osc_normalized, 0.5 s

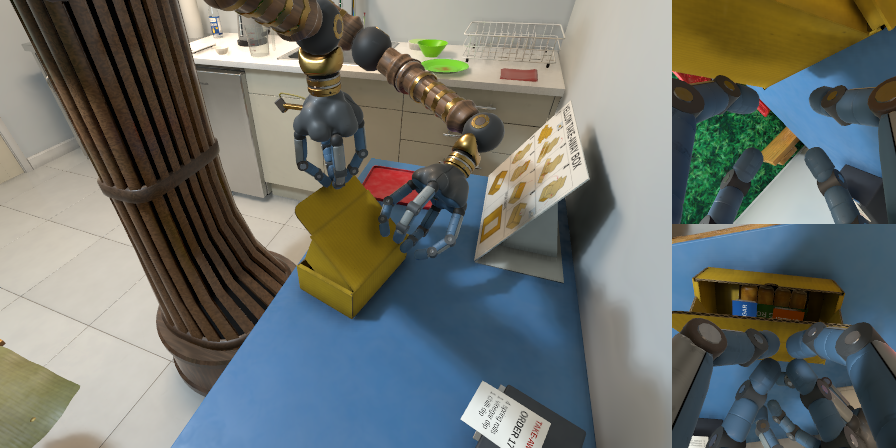R 532 -124 1013, 6 2 -100, 80 60 7, 16, tips 0 -19 176, 17 0 176, 0 17 176, -17 0 176. L 693 -150 912, -36 -74 -57, 6 60 -80, 65, tips 0 42 179, 42 0 179, 0 -42 179, -42 0 179. Base. Camera 802 -721 1408, -33 71 -62, 92 39 -3

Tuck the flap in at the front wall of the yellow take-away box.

[-0.038, 0.160, 0.000, -0.031, 0.081, -0.148, 0.74, 0.000, 0.001, 0.006, -0.002, 0.000, -0.004, 0.000, 0.002, 0.001, 0.003, 0.000, 0.000, -0.076, 0.023, -0.136, -0.007, 0.012, 0.002, 0.34, 0.000, 0.000, 0.000, 0.000, 0.000, 0.000, 0.000, 0.000, 0.000, 0.000, 0.000, 0.000, 0.000, 0.000, 0.000]
